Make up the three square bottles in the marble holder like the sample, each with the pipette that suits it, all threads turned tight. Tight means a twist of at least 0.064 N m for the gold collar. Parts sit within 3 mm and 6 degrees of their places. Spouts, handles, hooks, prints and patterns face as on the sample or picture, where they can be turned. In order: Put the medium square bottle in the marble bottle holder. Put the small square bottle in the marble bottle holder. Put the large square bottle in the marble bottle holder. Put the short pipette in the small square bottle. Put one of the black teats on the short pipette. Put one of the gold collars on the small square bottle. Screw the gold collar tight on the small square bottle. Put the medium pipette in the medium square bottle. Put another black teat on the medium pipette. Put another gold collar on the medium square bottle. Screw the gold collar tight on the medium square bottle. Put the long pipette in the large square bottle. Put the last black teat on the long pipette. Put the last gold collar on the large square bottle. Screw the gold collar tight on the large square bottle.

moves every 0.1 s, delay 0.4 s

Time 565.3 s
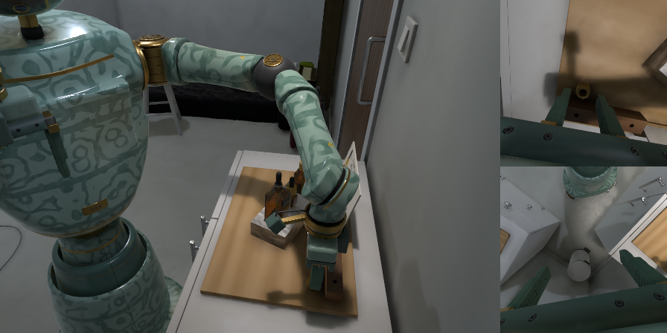C534 R422569344500600500576500566110e356523314 L532634360500600500517500599040e514559427

L499507500
L500503500500500500460
hold
hold
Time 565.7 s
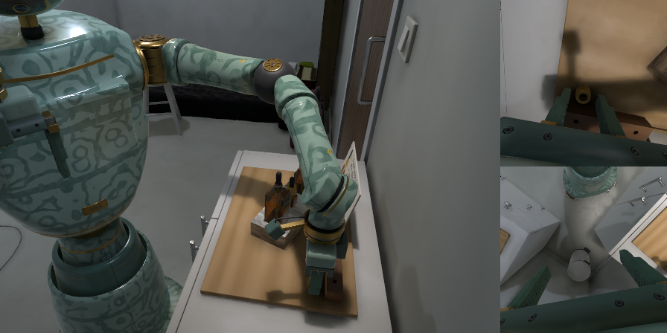C534 R422569344500600500576500566110e356523314 L532639360500600500517500599040e513563426

hold
L499498500
L499487501500499500500
L498474504500498500500e503479507
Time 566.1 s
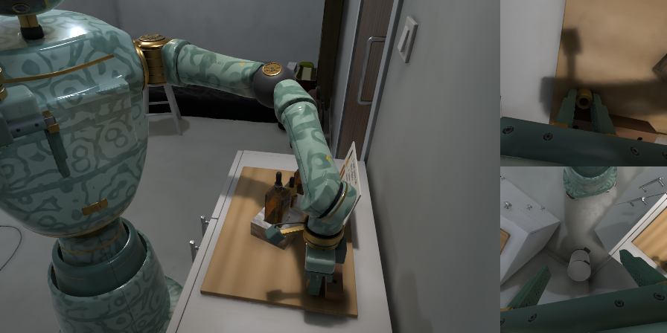C534 R422569344500600500576500566110e356523314 L532640360500600500517500598023e513563425

L495460512500496500500e507470517
L492452522500494500500e509465528
L489450529500493501500e508465534
L487451533501493501500e506469536
L485454536501493501500e504471538
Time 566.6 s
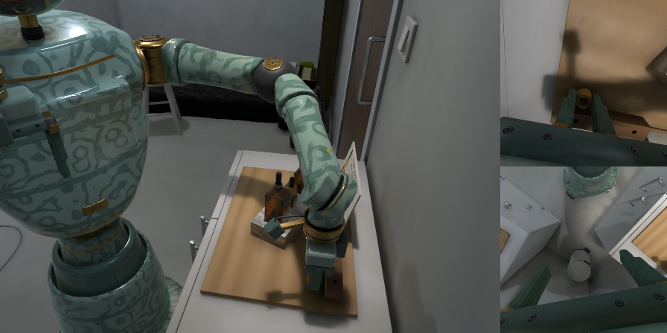C534 R422569344500600500576500566110e356523314 L531630361501600500514500599023e515555429

L484457537501492501500
L483458539501492500500
L483463542501493500500
L484473540501494501500
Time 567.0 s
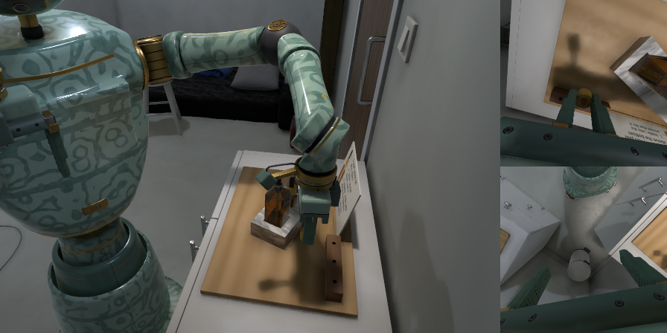C534 R422569344500600500576500566110e356523314 L527612373501600499505501600023e518541446

L486486535501495501500
L491502522501496501500
L496513510501497500500
L499512503
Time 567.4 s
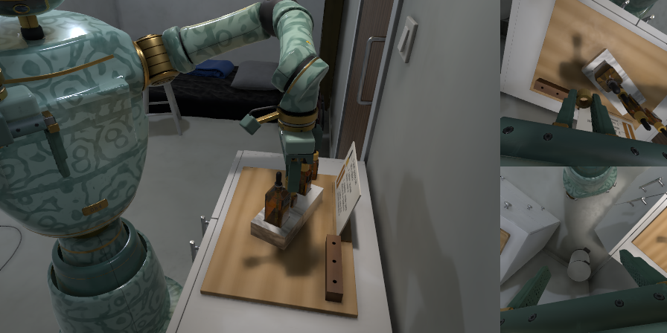C534 R422569344500600500576500566110e356523314 L519595389501600499494501600023e517533464

hold
hold
hold
hold
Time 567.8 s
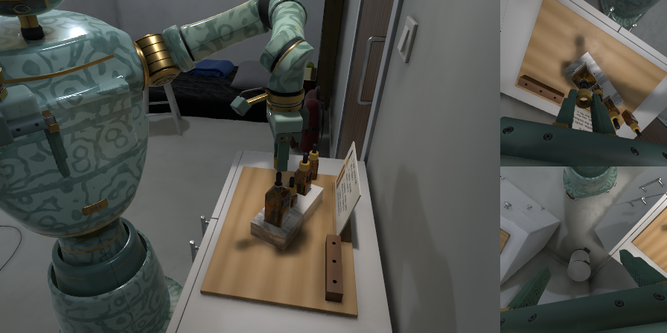C534 R422569344500600500576500566110e356523314 L516597397500600500489500599023e517535469

L500502500
L500504500
L500504500
L500504500
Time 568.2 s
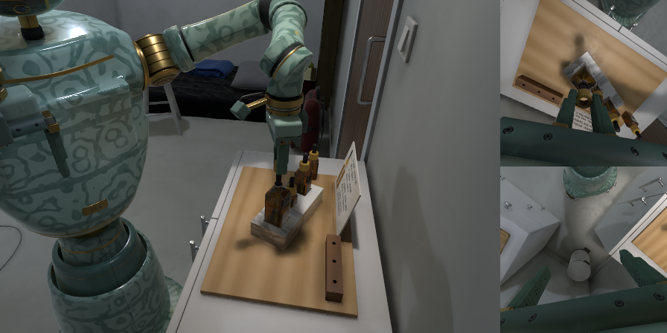C534 R422569344500600500576500566110e356523314 L516597397500600500489500599023e517535469

L499505501
L499505501
L500505500
L500505500
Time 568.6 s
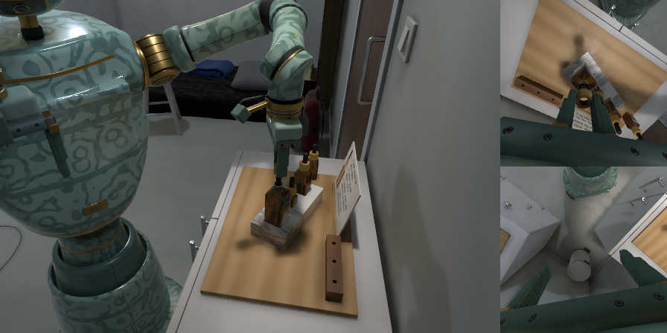C534 R422569344500600500576500566110e356523314 L516599397500600500489500599023e517535469

L500505500
L499505501
L499505501
L500505500
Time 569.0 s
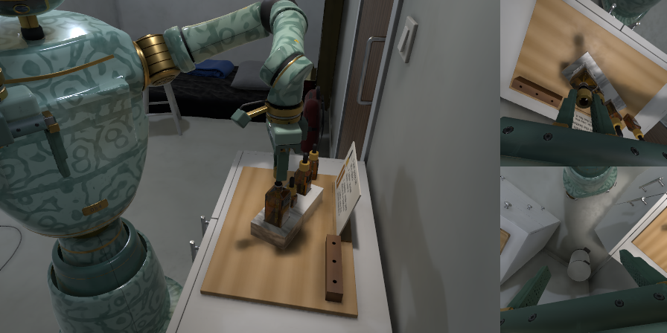C534 R422569344500600500576500566110e356523314 L516602397500600500489500599023e517537469

L500505500
L499505500
L499505500
L500505501
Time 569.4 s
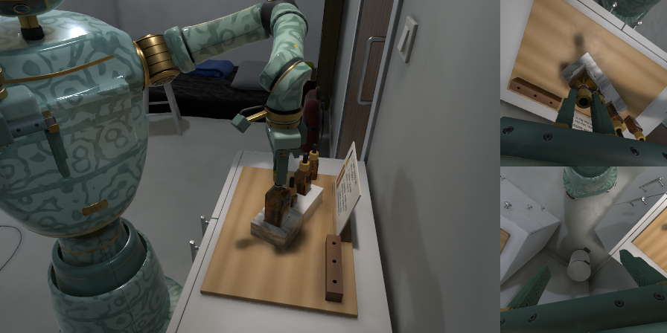C534 R422569344500600500576500566110e356523314 L516604397500600500489500599023e518538469

L500505501
L500505500500502500500
L499503500500513501500
L499500500500526500500
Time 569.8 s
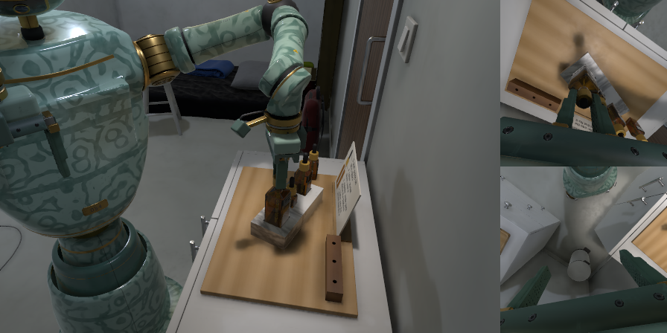C534 R422569344500600500576500566110e356523314 L516607397500600500489500599023e518539469

L500500501500539500500
L500500501500549500500
L500500500500554500500
L499500500500555500500
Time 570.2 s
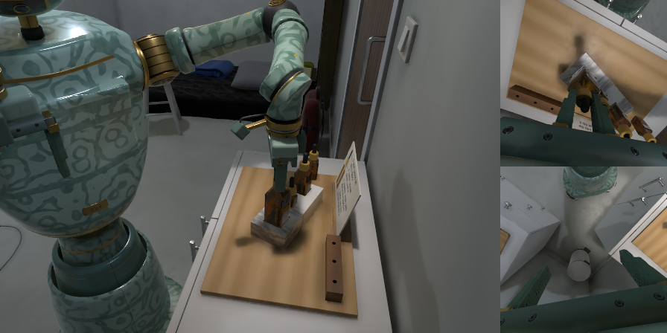C534 R422569344500600500576500566110e356523314 L516608397500600500516500599023e519541468

L499500501500555500500
L500500501500556500500
L500500501500555500500
L500500501501555500500e501505498
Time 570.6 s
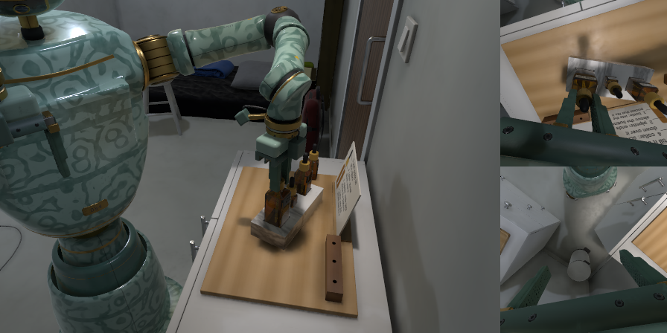C534 R422569344500600500576500566110e356523314 L516608397500600500583500556023e520546469

L499500500501556499500
L499500500500555499500
L500500501500555500500
L500500501500556500500
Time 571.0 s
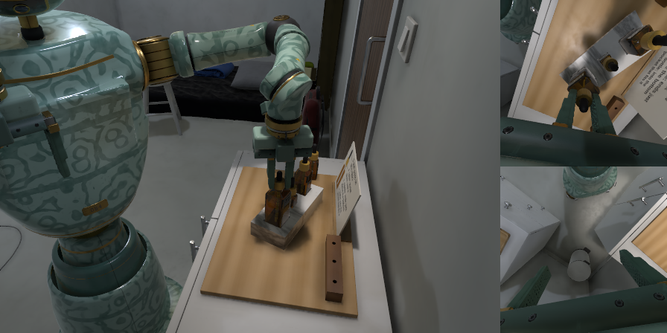C534 R422569344500600500576500566110e356523314 L516608397499600500599500487023e521550470

L500500500500555500500
L500500500500555500500
L500500500500555500500
L500500501499555500500
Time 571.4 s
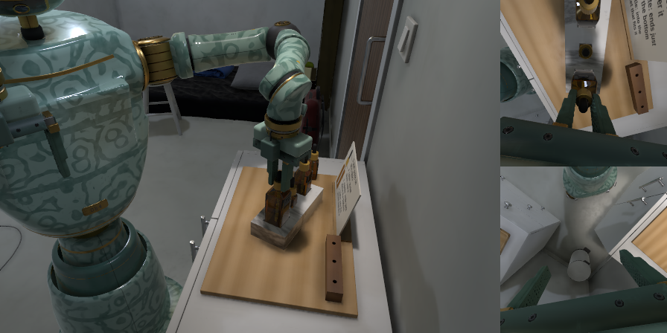C534 R422569344500600500576500566110e356523314 L516608397500600500558500418023e521554469

L500500501499555500500
L500500500499555499500e500506500
L499500500500556499500
L500500500500555500500
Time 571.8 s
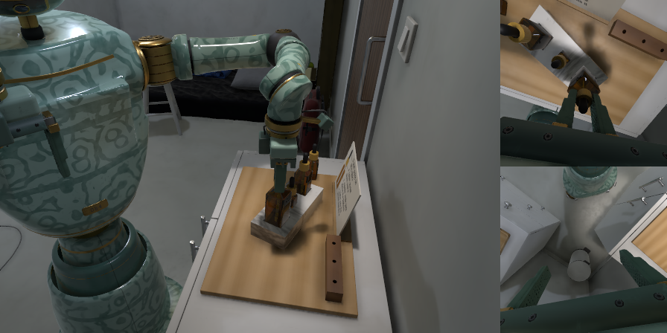C534 R422569344500600500576500566110e356523314 L516608397500600500478500402023e521558469

L500500500500555500500
L500500500499554500500
L499500500499545500500
L499500500500534500510
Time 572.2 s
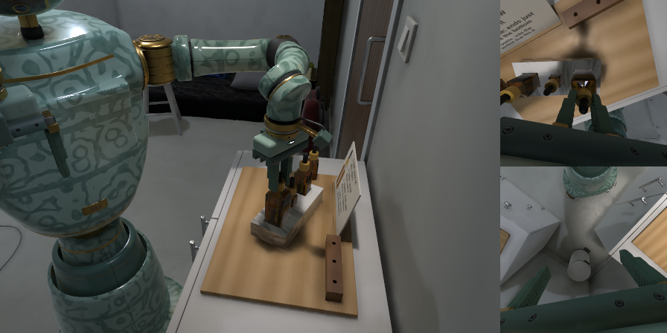C534 R422569344500600500576500566110e356523314 L516608397500600500409500460023e521561469

L500500500500519500508
L500500500
hold
L499499500500497500500
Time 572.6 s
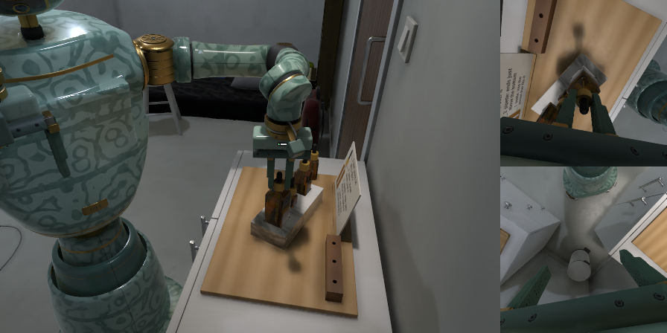C534 R422569344500600500576500566110e356523314 L516608397500600500401500515028e521565468

L499499500500487500500
L500499500500474500500
L500500501500460500500
L500500501500450500500
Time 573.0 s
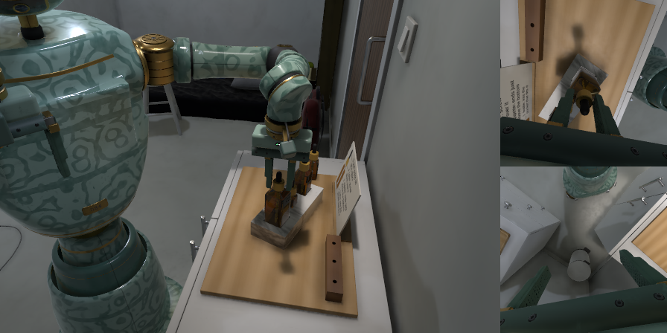C534 R422569344500600500576500566110e356523314 L516608397500600500402500519031e521565468

L500499501500446500500
L500499500500445500500
L499499500501445500500
L499500501501444500500
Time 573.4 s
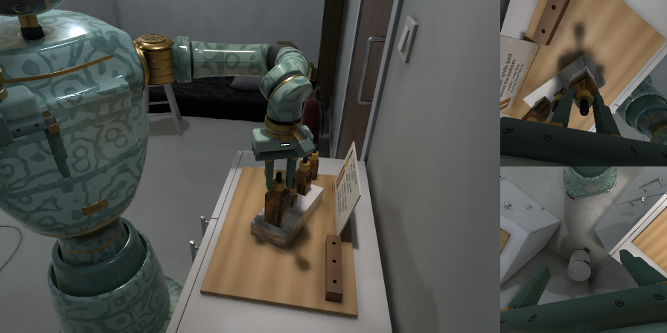C534 R422569344500600500576500566110e356523314 L516608397500600500410500456031e521563469

L499500501500445500500
L500499500500445500500e499487500
L500499500500445500500
L500499500500445500500
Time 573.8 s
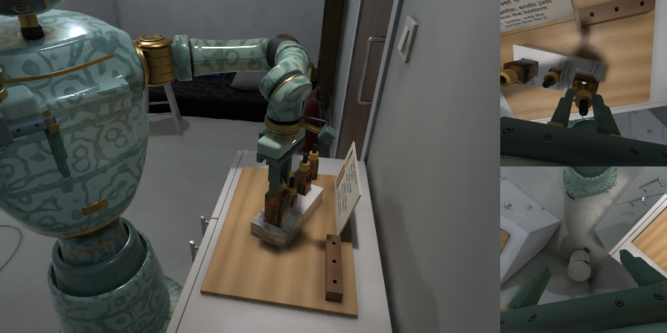C534 R422569344500600500576500566110e356523314 L516608397500600500463500407031e521559469

L500500501501445500500
L500499501501444500500
L499499500500445500500
L499500500500445500500
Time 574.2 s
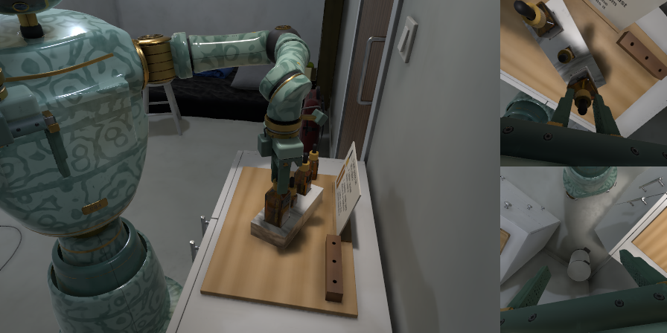C534 R422569344500600500576500566110e356523314 L516608397500600500543500410031e521554469

L500500501500445500500
L500499501500445500500
L500499500500444500500
L499499500500445500500e499487498
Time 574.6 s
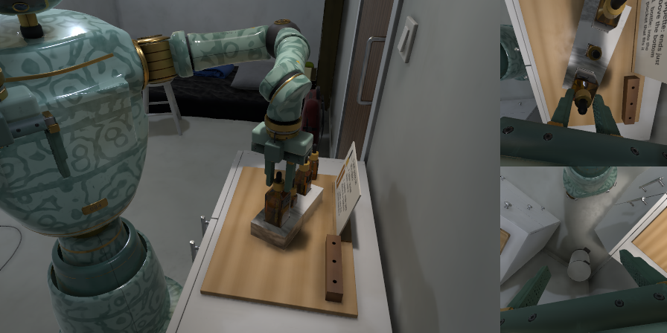C534 R422569344500600500576500566110e356523314 L516608397500600500596500472031e521551469

L499499500500445500500
L500499501500445500500
L500499501500445500500
L500500501500447500500
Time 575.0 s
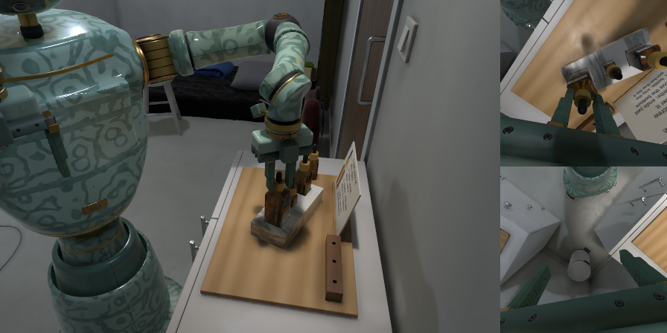C534 R422569344500600500576500566110e356523314 L516608397500600500585500552031e520546469

L500500500500456500500
L500499500500466500500
L499499500500482500500
L499499500500494500500
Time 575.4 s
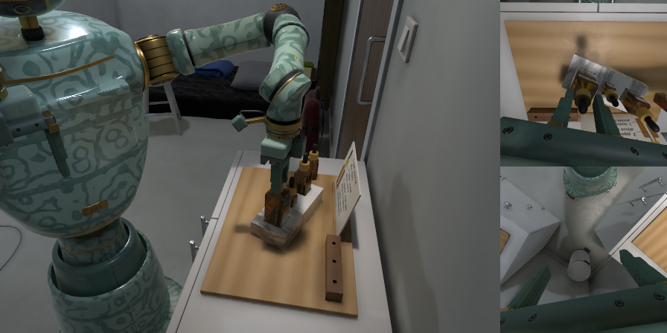C534 R422569344500600500576500566110e356523314 L516608398500600500520500598031e519542469

hold
L500500501500500500469
hold
hold
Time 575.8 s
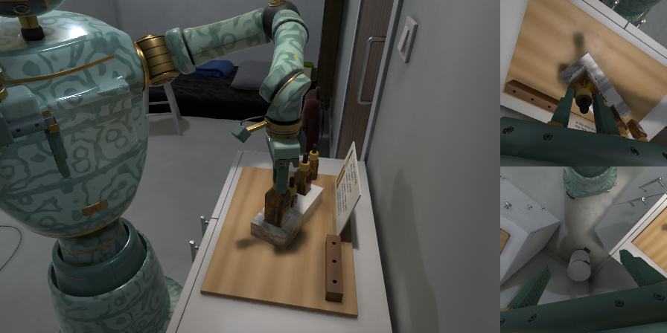C534 R422569344500600500576500566110e356523314 L516608397500600500488500599031e519540468

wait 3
L499500500500513500500
L499500500500528500500
L500500500500541500500
L500500500500550501500
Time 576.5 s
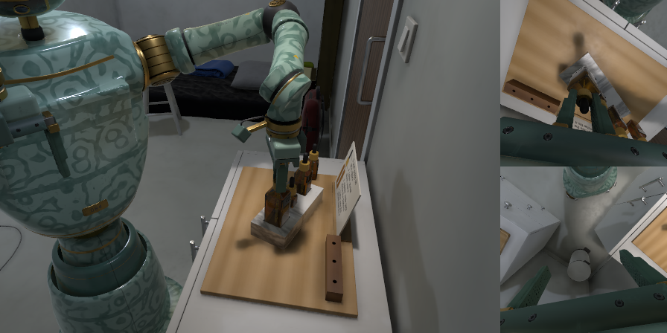C534 R422569344500600500576500566110e356523314 L516608397500600500488500599023e519540468

L500500501500554500500
L499500501500555500500e502506501
L499500501500555500500
L499500501500555500500
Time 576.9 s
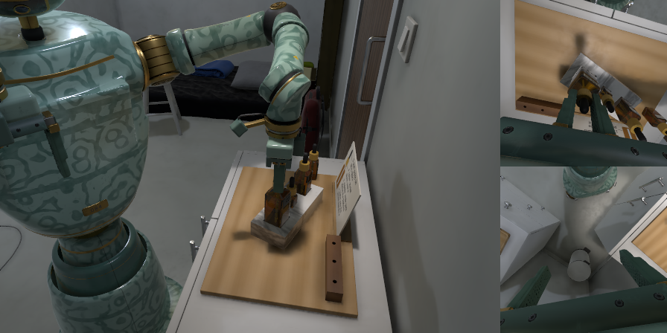C534 R422569344500600500576500566110e356523314 L516608397500600500534500594023e519544469

L500500501501555500500
L500500501501556500500
L500500500500555500500
L500500501500556500500
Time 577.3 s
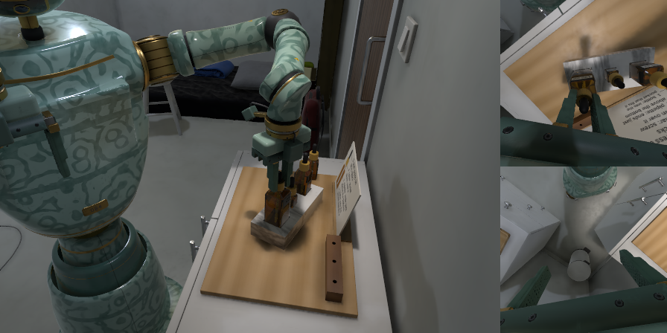C534 R422569344500600500576500566110e356523314 L516608397500600499592500538023e520548470

L500500501500556499500
L500501500500555499500
L500501500500555499500
L500500501500555499500e500505500
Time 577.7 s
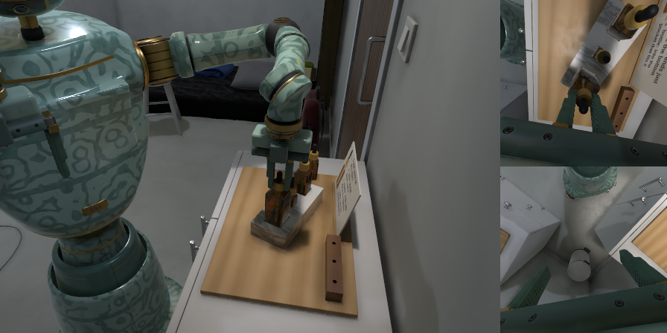C534 R422569344500600500576500566110e356523314 L516608397499600500590501457023e521552469

L500500501500555500500
L500500500500555500500
L500500500499555499500
L500500500499555500500
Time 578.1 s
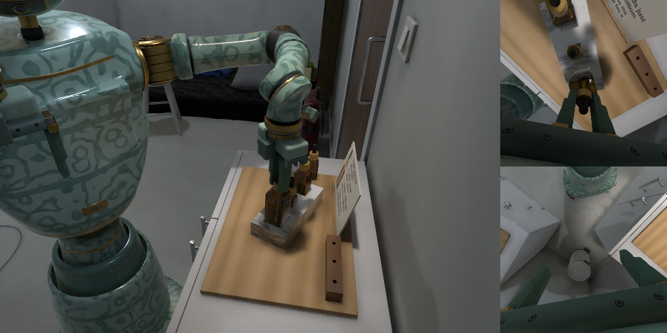C534 R422569344500600500576500566110e356523314 L516609397500600500529500404023e521556469

L500500500499555500500
L500500500499556500500
L500500499499555499500
L500500499499554500500
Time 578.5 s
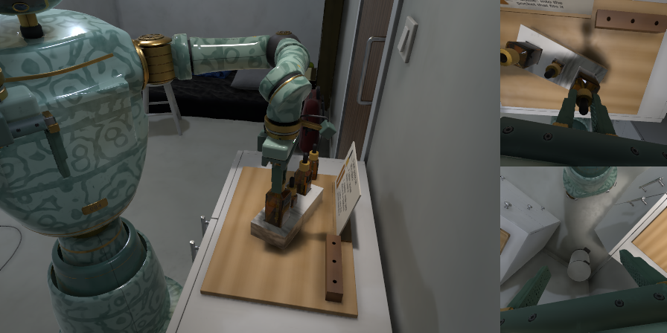C534 R422569344500600500576500566110e356523314 L516609398500600500449500414023e521560469

L499500500499545500500
L499500500499533500510
L499500500500519500508
L500500500500504500500
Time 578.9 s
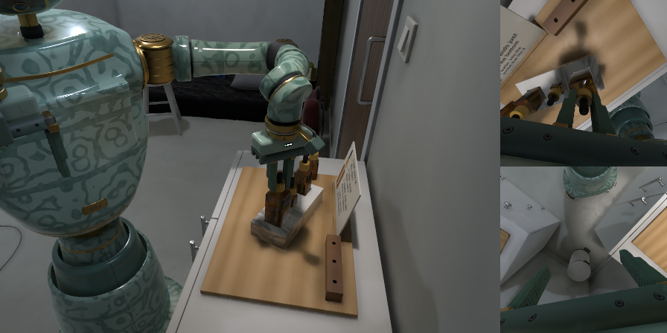C534 R422569344500600500576500566110e356523314 L516609397500600500401500489023e521564468

L500500500500488500500
L500500500500475500500
L500499500500462500500
L499499500500453500500
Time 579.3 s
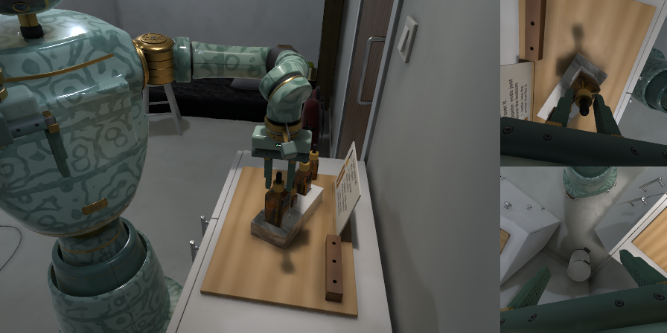C534 R422569344500600500576500566110e356523314 L516609397500600500402500520031e521566468

L499499501500449500500
L499499501500447500500
L500499500500447500500e500487501
L500500500501447500500
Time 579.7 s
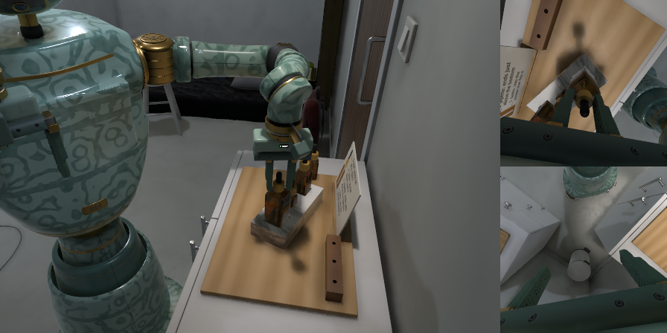C534 R422569344500600500576500566110e356523314 L516609397500600500403500477031e521563469

L500500501501448500500
L500499501500448499500
L500499501500447499500
L500499500500449500500
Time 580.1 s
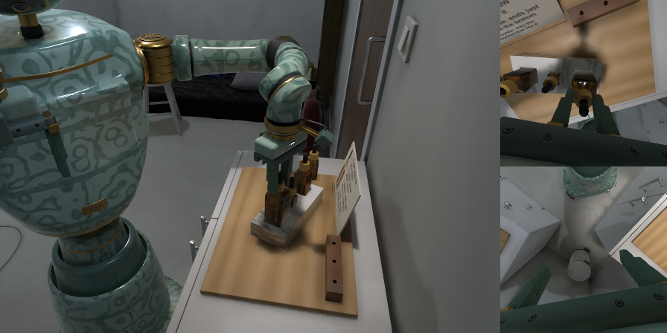C534 R422569344500600500576500566110e356523314 L516609397500600500449500414031e521558469

L499499500500458501500
L499499500500468500500
L500500500500482500500
hold
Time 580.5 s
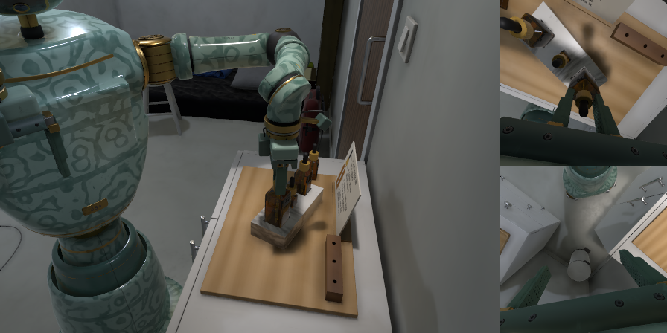C534 R422569344500600500576500566110e356523314 L516609397500600500524500403031e521555469

hold
L499499501500501500469
hold
hold
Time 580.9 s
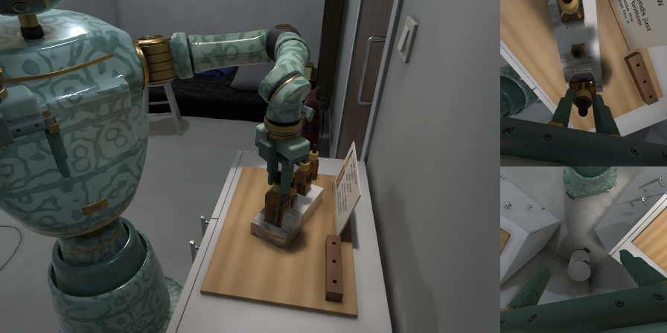C534 R422569344500600500576500566110e356523314 L516609397500600500560500420031e521554469

hold
L500499500500503500500
L500499500500522500500
L500499500500543500500
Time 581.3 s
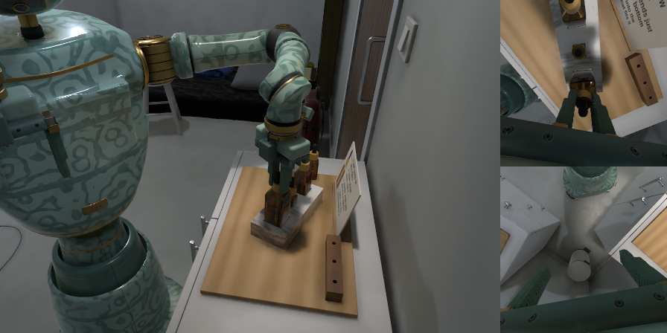C534 R422569344500600500576500566110e356523314 L516609397500600500560500420023e521554469

L500500500500553500500
L499500500499554500500
L499500500499554500500e500505501
L499500500499554500500
